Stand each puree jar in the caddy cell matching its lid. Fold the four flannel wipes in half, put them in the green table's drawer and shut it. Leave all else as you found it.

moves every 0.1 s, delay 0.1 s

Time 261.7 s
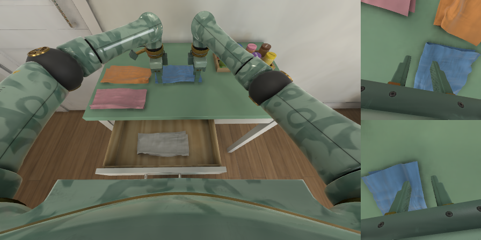C562 R519606365500600502506503400039e559559303 L477607362500600503494497600038e431547305 E500562

R500512503 L500512502
R499506500501500500500 L500506500501500500500
hold
hold
R501499500
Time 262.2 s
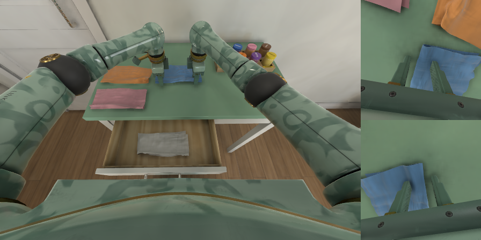C562 R519612367500600505508505400039e557561303 L477614365500600505492495600038e433550305 E500562

hold
R500501500 L499501499
R500503499 L500503499
R500504499 L500504500
R500503499 L500504500
R500502499
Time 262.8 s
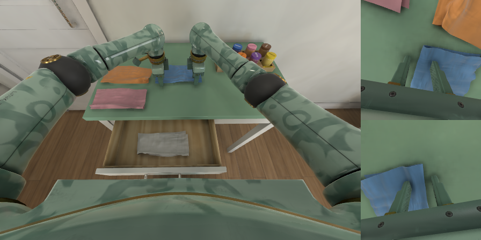C562 R519614368500600505507505400039e557561303 L477615365500600505492495600038e433551305 E500562

hold
hold
R500501500 L500501499
R500502500
hold
L500502500
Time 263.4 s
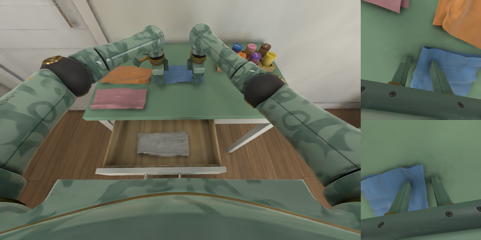C562 R519614368500600505508505400039e557561303 L477616365500600505492495600038e433551305 E500562

hold
hold
R500502501500500500493 L500501501500500500495
R500502502500500500487 L500501502500500500488
R500502504 L500501504
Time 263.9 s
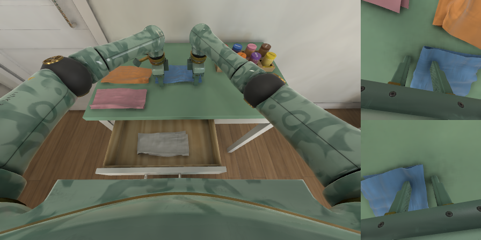C562 R519614368499600505508505400040e556561303 L477616365500600505493495600037e434551305 E500562

R500502503501500499493 L500501504501500500493
R500502504 L500501504
R500502503500500500490 L499501503500499500491
R500502504500500500490 L499501504
R500502504500500500497 L499501505500500500497
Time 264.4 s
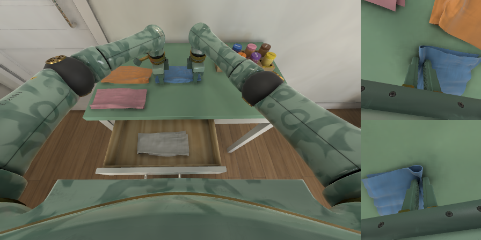C562 R519614370500600505508505400009e554559304 L477616367500600505492495600011e435551305 E500562

R500502504 L500501505
R501502504 L500502505
R501502505 L500502504
R501502504 L499502504500500500495
R501502503
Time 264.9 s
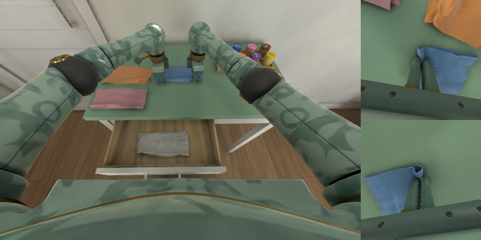C562 R519614371500600505508505400004e552557304 L477616368500600505492495600006e437551306 E500562

R501502501500500500495
hold
hold
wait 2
R501498501500501500500 L500499501
R501494501 L500495500500501500500
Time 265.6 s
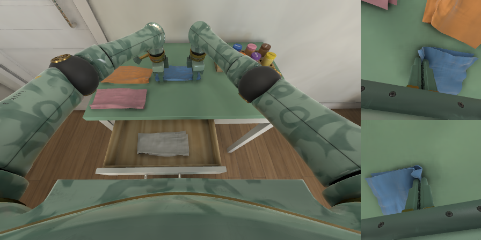C562 R519614372499600505508505400002e551556304 L477615369500600505492495600002e438551306 E500562

R500489500500502499500 L500490500500502500500
R500484498500503499500 L500485499500502500500
R500482498500503500500 L500482498500502500500
R500483498500503500500 L500482498500503500500
R500482498500502500500 L500482497500503500500
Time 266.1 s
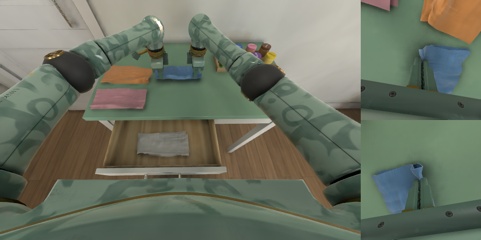C562 R519608372500600505504505400002e553555304 L477610369500600505495495600002e436548306 E500562

R499481497500502500500 L499481497501502500500
R499479496501501500500 L499479496502501500500e488487501
R499478495502500500500 L499478495502500500500
R500478495503500500500 L499477494502500500500
R499478494503500500500 L499478494502500500500
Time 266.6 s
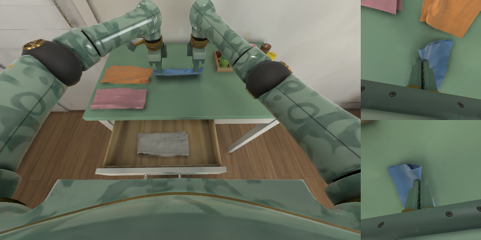C562 R519598370500600507502507400002e556554305 L477600367500600508498492600002e431543306 E500562

R499478494503500500500 L499478494503500500500
R499478494502500500500 L499478493503500500500
R498479492502500500500 L498479491503500500500
R497481487503500500500 L497482487502500500500
R495488480 L495488480502500500500
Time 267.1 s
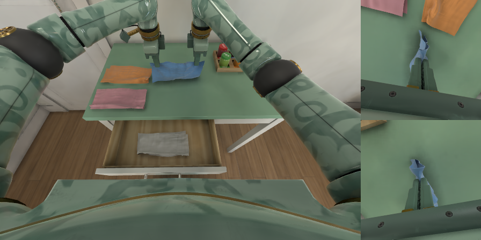C562 R518588368500599512501512401002e561553305 L476590364500599512498488599002e424537305 E500562

R493494473501500500500 L494493474
R492498470 L492498471
R492500469500500500500 L492500470500500500500
R492501469500500500500 L492501470
R491501468 L492501470501500501500
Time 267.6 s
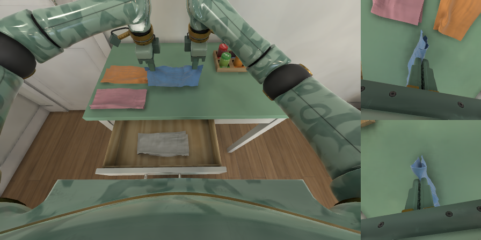C562 R515584354500599516501516401002e569555305 L473585351500599516498484599002e413535302 E500562

R492501469500500500500 L492501470
R492501469501500500500 L492501470
R491501468 L492501470500500500500
R491501468 L492501470
R492500469500500500500e503497500 L493501470501500500500
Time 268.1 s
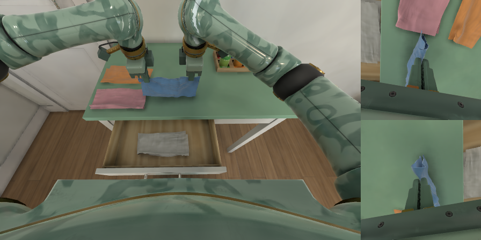C562 R511584340500598518502518402002e574554304 L469586338500598517498483598002e402534297 E500562

R492500469 L493501470
R492501469501500500500 L492501470
R491501470 L492501471500500500500
R491500469 L492501470501500500500
R492500469500500500500 L492501470
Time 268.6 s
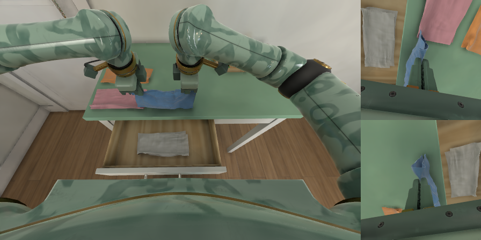C562 R506585323500598519502519402002e576552305 L465586321500598519498481598002e394533292 E500562

R492500469501500500500e494495502 L492501470
R492500470 L493501471500500500500
R493500475 L494501476
R495500482500500500500 L495500483501500501500
R497500491 L498500491
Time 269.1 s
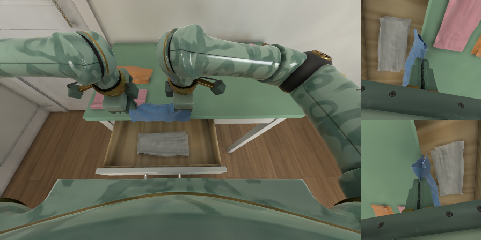C562 R503585309500598520502520402002e572548306 L461587308500598521498479598002e389532287 E500562

R499500497 L500500497500500500500
hold
hold
hold
hold
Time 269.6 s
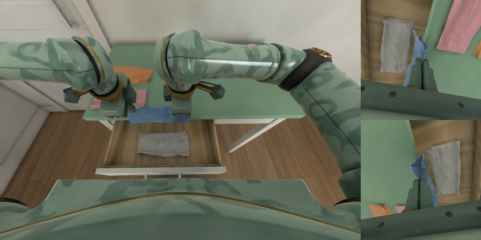C562 R502585305500598520502520402002e572547306 L460587304500598521498479598002e388531287 E500562

hold
hold
hold
hold
hold
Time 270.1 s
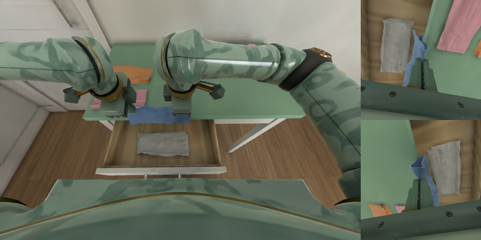C562 R502585305500598520502520402002e572547306 L460587304500598521498479598002e388531287 E500562

hold
hold
hold
hold
hold
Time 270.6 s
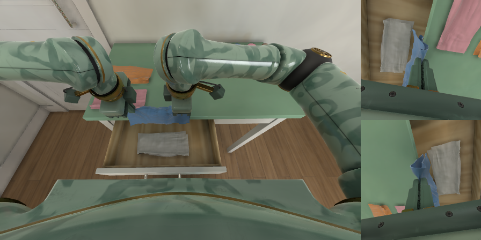C562 R502585305500598520502520402002e572547306 L460587304500598521498479598002e388531287 E500562

hold
hold
hold
R500506499501500500500 L500505500
R500514499502500500500 L500513500501500500500
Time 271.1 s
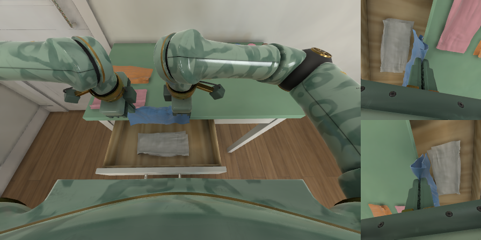C562 R502586305500598520502520402002e572547306 L460587304500598521498479598002e388531287 E500562

R500523500503500501500e501525494 L499522501503500500500
R501528501503500501500e502532491 L499528501503500500500
R501531501503500500500e502534489 L499531501503500501500
R500532501504500500500 L500531501503500501500
R500531501504500500500 L500530501503500500500
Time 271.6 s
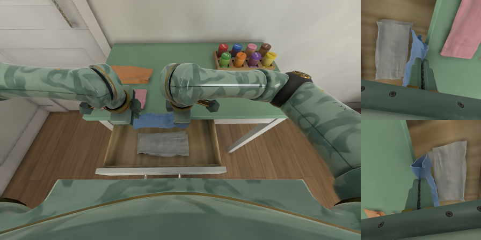C562 R502599306500597525502525403002e572560303 L460600305499597525498475597002e388540286 E500562

R501529501503500500500 L500529501503500500500
R501527502503500500500 L499526503503500500500
R500524503503500500500e502526485 L500523503503501500500
R500522502 L500522502
R500521499502500501500 L500521499502500500500
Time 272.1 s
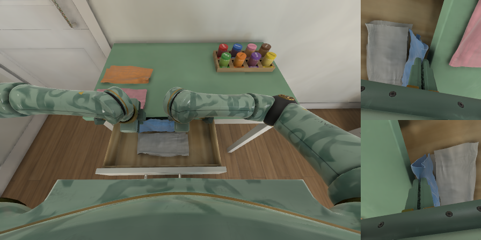C562 R502613307500596530501530404002e573574296 L460615306499596529499471596002e389550285 E500562

R500519493501500501500 L500519494500500500500
R500517488499500500500 L500516488499500500500
R500514485497500500500 L500514485498500500500
R500514484497500500500 L500514484497500500500
R500514483497500500500 L500514484497500500500
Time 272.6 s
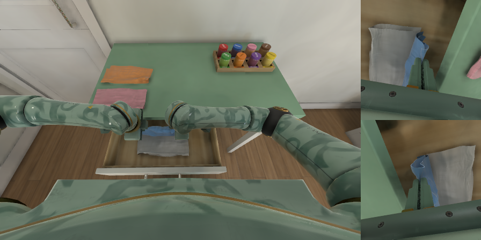C562 R502623303499596528501528404002e574581290 L460624302499596528499472596002e389557283 E500562

R500514484497500500500 L500514483497500500500
R500514483497500500500 L501514483497500500500
R500514483497500500500 L501514483497500500500
R500512484497500500500 L500512485497500500500
R500511485496500500500 L500511486496500499500
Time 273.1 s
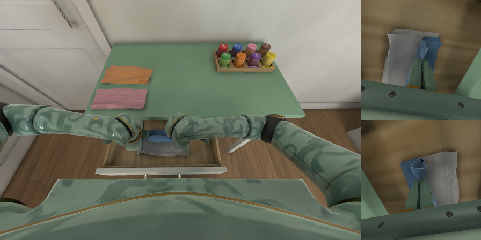C562 R502630294499597523501523403002e574586287 L460631293499597522499478597002e390562281 E500562

R500510486496500500500 L500510486496500500500
R501509486496500500500 L500510486496500500500
R501509486496500500500e500508492 L500509486496500500500
R500509486496500500500 L500509486496500500500
R500510486496500500500 L500509486497500500500
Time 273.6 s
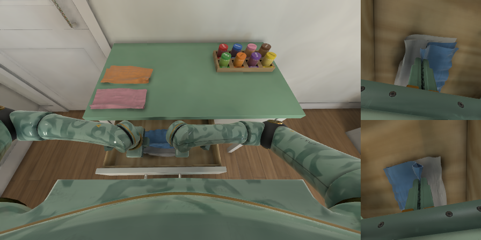C562 R502635288499599517501517401002e574589283 L460636287500599516499484599002e390565279 E500562

R500509486497500500500 L500509486497500500500
R500508488497500500500 L500508488497500500500
R500505491 L500505491497500500500
hold
L500501498
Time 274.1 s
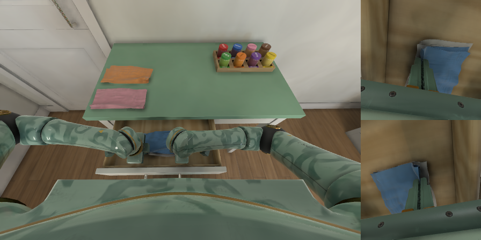C562 R502639281500599511501511401002e574592280 L460640281500599511498489599002e390568277 E500562

R500500499
hold
hold
hold
R500499499499500500515 L500499499501500500515
R500499497498500500516 L500499497500500500516
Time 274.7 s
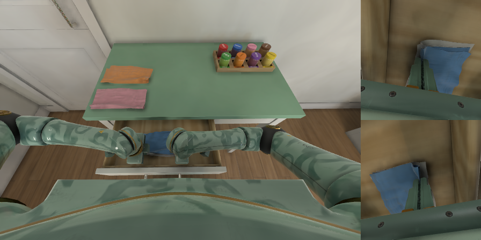C562 R502639281500599511501511401002e575592280 L460641280500599510498490599003e390568277 E500562

R500499493495500500500 L501500492496500500500
R500499489492500500500 L501499489492500500500
R501497488492500499500 L501497489492500500500
R501495489495500499500 L500494489495500500500
R500493491 L500493490
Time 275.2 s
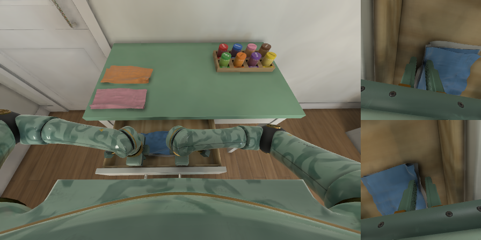C562 R502638277500600501501501400018e574592280 L461640276500600502498498600018e390567278 E500562

R500491493499500500505 L500491492499499500505
R500486498 L500486498
R500481504500500500504 L500481504500500500504
R499476510 L500477509
R499474515500500500503e498484516 L500474514500500500503
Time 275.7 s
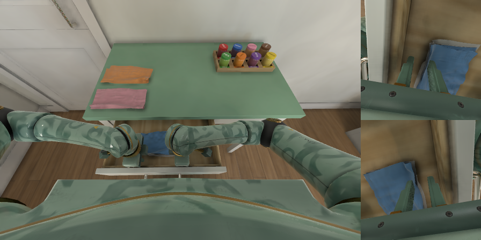C562 R502632276500600500501500400027e574588284 L461633275500600500498500600027e389564279 E500562

R499473520 L500472520
R499472525499500500503 L500472523500500500503
R499471527 L499471525
R499473525 L499473524
R500483516 L499482515
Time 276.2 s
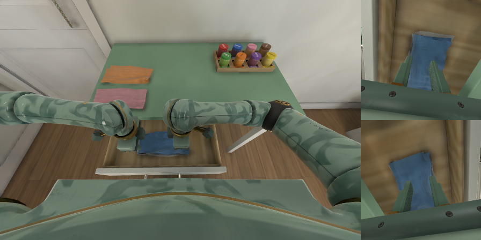C562 R502617287500600499502499400033e573577293 L460618286500600500498500600033e388554283 E500562

hold
L500499500500500500500
hold
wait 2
R502492502501500500503 L502493502500500500503
R504483505501500500506 L504485505500500500506
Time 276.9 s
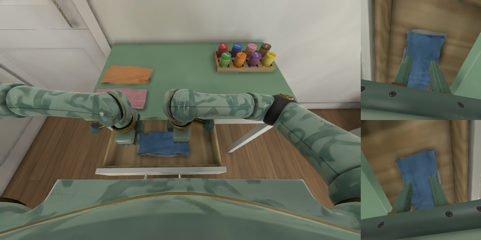C562 R502614290500600499502499400033e573573296 L460615289500600500498500600033e388550284 E500562

R507475510e507481509 L506476510
R510471515e509479509 L507471515
R510475523 L507475524
R510482531 L505483532
R508490535 L504491537
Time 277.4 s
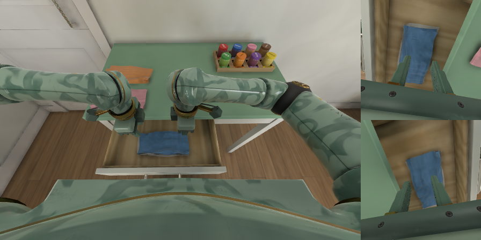C562 R505603297500600500502500400039e576564300 L463604296500600500498500600039e391542288 E500562

R508494536 L503494539
R508496536e503503498 L503496539
R508497535 L502496538
R506498528 L502497531
R504498521 L501498522
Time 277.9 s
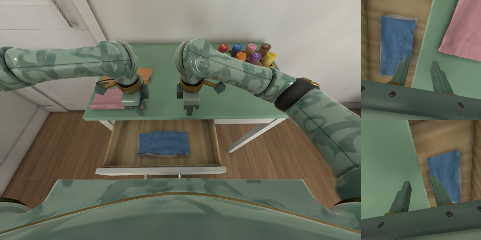C562 R510600315500600500502500400039e578563300 L464601315500600500498500600039e396540292 E500562

R502498511 L501499511
L500499504
L500499500
hold
hold
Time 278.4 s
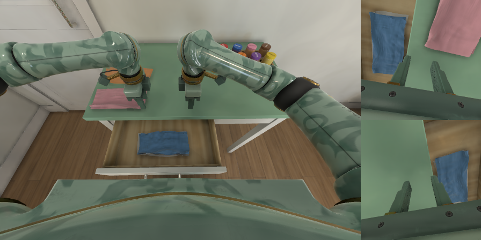C562 R511599321500600500502500400039e578562301 L465601322500600500498500600039e398540294 E500562

B500506500
B500516500
B500528500
B500539500
B499548500
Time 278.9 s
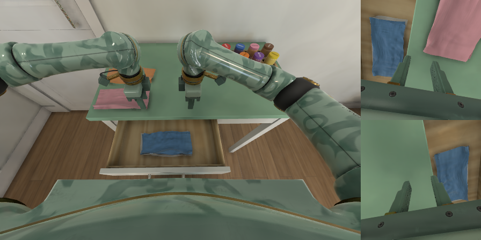C562 R510599321500600500502500400039e577562301 L464601321499600500498500600039e397540294 E500562

B499554500
B499557500
B500558500
B500556500
B500552500
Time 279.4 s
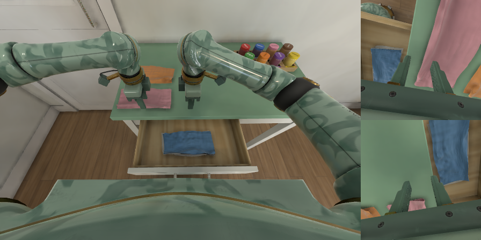C562 R511599321500600500502500400039e578562301 L465601321500600500498500600039e398540294 E500562

B499544500
B499535500
B500524500
B500513500
hold
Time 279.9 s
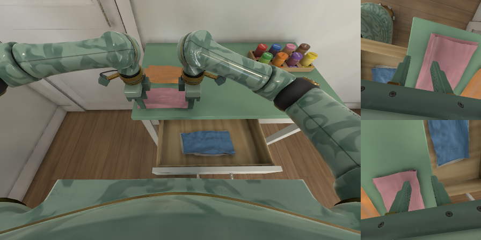C562 R511599321501600500502500400039e578562301 L465601321500600500498500600039e398540294 E500562

hold
hold
hold
R498504502 L499504501
R497508503501500500500 L499508503501500500500
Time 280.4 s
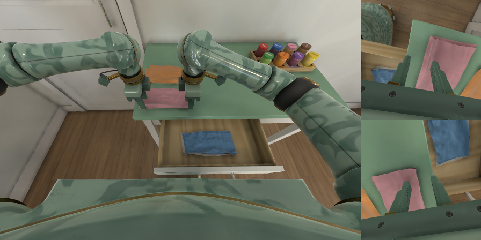C562 R511599321500600500502500400039e578562301 L465601321500600500498500600039e397540294 E500562

R495514506502501500500 L498514506502501500500
R493518508503501500500 L497517508503501500500
R493520508503501500500 L496519508503501500500
R494520508503500500500 L497519508503501500500
R496516505502500500500 L498516505
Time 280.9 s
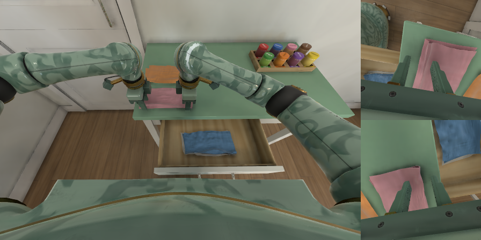C562 R508607325500600503500503400039e574568299 L463608325500600504499496600039e398545293 E500562

R498512502e495513493 L499512502
R499506500 L500506500
hold
R500500499
hold
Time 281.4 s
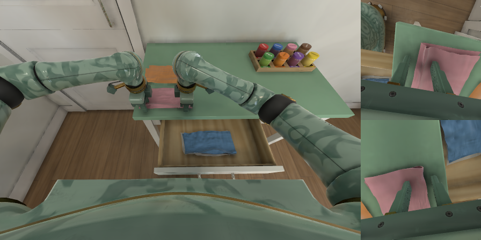C562 R507612326500600505500505400039e572573296 L463614326500600505500495600039e398549292 E500562

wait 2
R500501500 L500501500
R500504500 L500504500
R500505500 L500505500
R500504500 L500504500
R500502499
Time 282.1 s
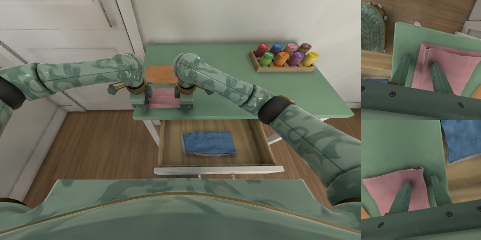C562 R507614326500600505500505400039e572575296 L463615326500600505500495600039e398550292 E500562

L500501499
hold
hold
R500501500
R500502500
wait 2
R500502501501500500494 L500501501500500500494
R500502502501500500487 L500501502500500500487
R500502503 L500501503
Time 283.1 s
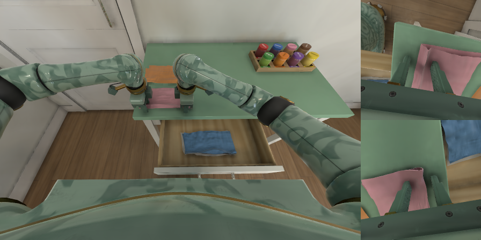C562 R507614327500600505500505400033e572575296 L463616326500600505500495600033e398550293 E500562

R500502504500500500493 L500501504500500500494
R500502505 L500501504
R501502504500501500490 L500501503500500500490
R501502505500501500490 L500501504500500500490
R500503505500500500497 L500501505500500500497
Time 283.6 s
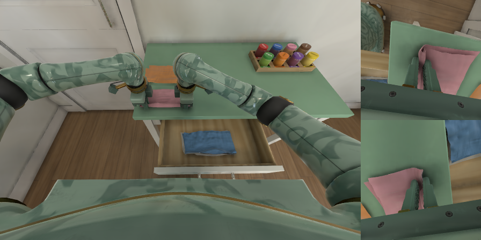C562 R506614328500600505500505400009e571575296 L463616328500600505500495600010e399550293 E500562

R500503505 L500501505
R501502504 L499501505
R501502505 L499501505500500500495
R501503506 L499501504
L499501503
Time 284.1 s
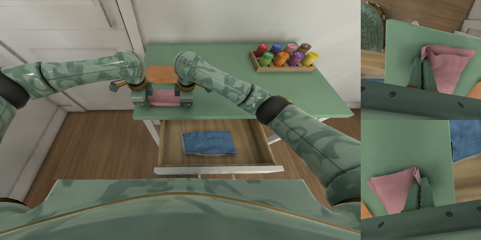C562 R506614329500600505501505400004e570575296 L463615330500600505500495600002e399550294 E500562

hold
hold
hold
R501499502 L499498501
R501495502 L499494500500499500500
R501489501 L499489500
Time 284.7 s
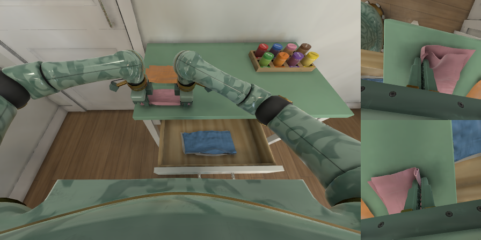C562 R506614330500600505500505400004e570574296 L463615330500600505500495600002e400550294 E500562

R501484499501499500495 L500484498
R501482498 L500482498501499500500
R501482498 L501482498
R500482498 L501482498
R501481497 L501481497500500501500
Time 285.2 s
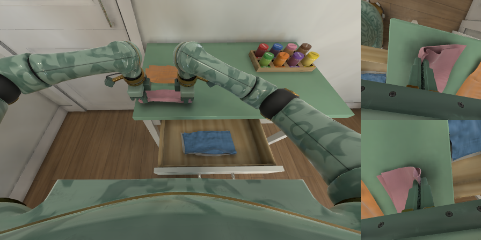C562 R507607330500600506501506400002e572569299 L463608330500600506498494600002e398546293 E500562

R502479496502499500500e504487506 L501480496501499501500
R502478496503500500500e505486505 L502478495503500500500
R502478495503500500500e505484506 L503478494503500500500
R503477495e506482506 L503478494503500500500
R503478494502500500500e506483506 L503478495502500500500
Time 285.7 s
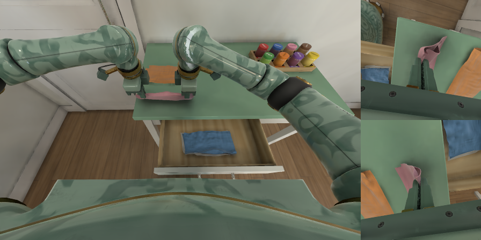C562 R507596328500600509502509400002e574562302 L464597328500600509498491600002e397539294 E500562

R504478495503500500500e506482505 L504478495502500500500
R507479493503500499500e509482503 L507479493503500500500
R512481492503500500500 L512482491
R519488490502500500500 L519488489502500501500
R525495489501500500500 L525495488
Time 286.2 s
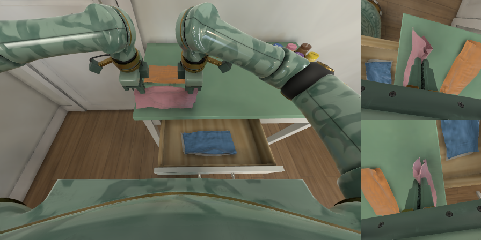C562 R511585325500599515502515401002e579553304 L467586325500599514498486599002e398532295 E500562

R529499488 L529499488502500500500
R530500487501500500500 L530501487
R529501487e528503488 L529501487
R529501488501500499500e527503487 L529501488501500500500
R530501488501500499500e528502485 L530501488
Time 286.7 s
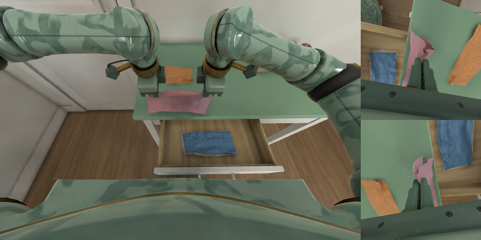C562 R525584319499599517502517401002e594552299 L481586319500599516498484599002e410528301 E500562

R530500488e528501483 L530500487502500500500
R529500488501500500500 L529500487
R529501488501500500500 L529501487
R529501488 L529501488501500500500
R529501487501500499500 L529501487
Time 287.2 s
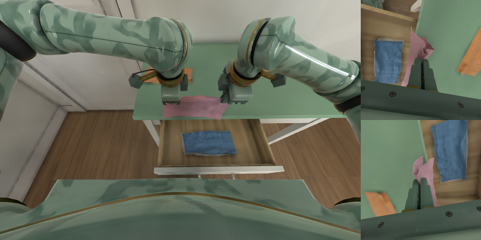C562 R540585313500598519502519402002e608553290 L497586313499598518497482598002e425526305 E500562

R529500487 L529500487502501500500e530501504
R529501488501500500500 L529501488e531500502
R524501491 L524501490e525500501
R517500493501500500500 L517500493501500499500
R508500496 L508500496
